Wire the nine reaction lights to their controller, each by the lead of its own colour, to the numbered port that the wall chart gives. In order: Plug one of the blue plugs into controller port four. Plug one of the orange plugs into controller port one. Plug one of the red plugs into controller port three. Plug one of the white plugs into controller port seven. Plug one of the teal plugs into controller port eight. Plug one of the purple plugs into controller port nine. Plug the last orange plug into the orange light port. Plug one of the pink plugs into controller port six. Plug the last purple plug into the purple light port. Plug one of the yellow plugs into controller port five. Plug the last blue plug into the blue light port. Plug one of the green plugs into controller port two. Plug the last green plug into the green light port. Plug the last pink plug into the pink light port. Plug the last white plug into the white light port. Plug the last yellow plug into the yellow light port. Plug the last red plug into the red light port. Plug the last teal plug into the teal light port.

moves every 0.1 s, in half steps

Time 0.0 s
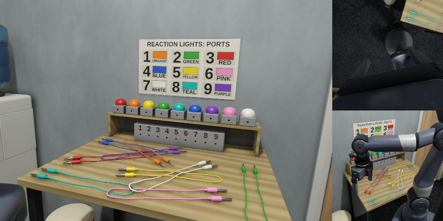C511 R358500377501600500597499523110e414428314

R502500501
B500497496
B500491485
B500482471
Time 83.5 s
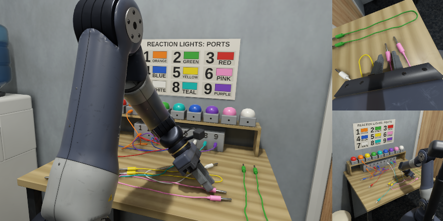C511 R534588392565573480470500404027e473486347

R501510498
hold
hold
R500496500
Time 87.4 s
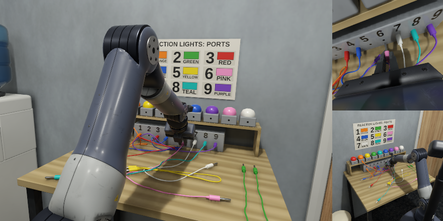C511 R519583469520574564595500470013e480494364

R501496506504500498500
R502496511
R506498516
R507500522
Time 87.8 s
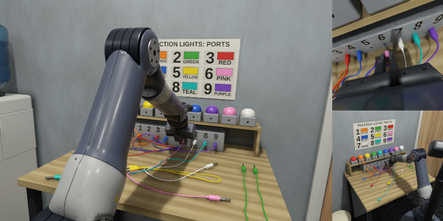C511 R520583472521573565595500470013e481495365

R509498526
R510498528
R511498531503500499500
R509496526
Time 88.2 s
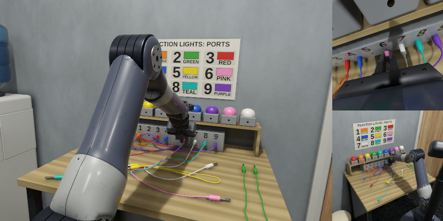C511 R521583477521573565595500470013e482498369

R508496524
R506496516
hold
R502498504
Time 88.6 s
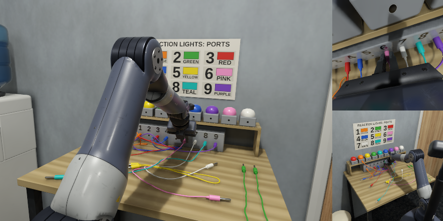C511 R522583478521574564595500470013e482499370

R501498498
R499498497
R499496497
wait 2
R499496497502500501513
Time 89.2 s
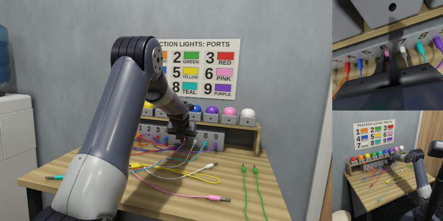C511 R522583478521573565595500470013e482498370

hold
hold
hold
R500494493
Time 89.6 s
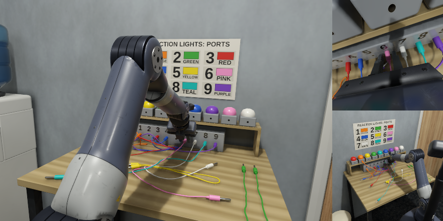C511 R522583478521572566595500470026e482498370

R497482483
R488472475500506500500
R480468472498520499500
R478478478498532499500
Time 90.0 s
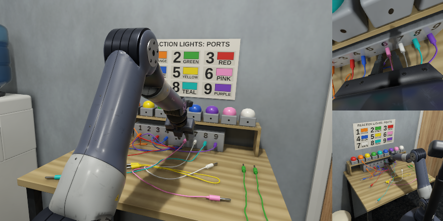C511 R519578473525573564593500464026e479494365

R481490492500542500500
R487500501499546502500
R485502504499552502500
R479506506500558500500
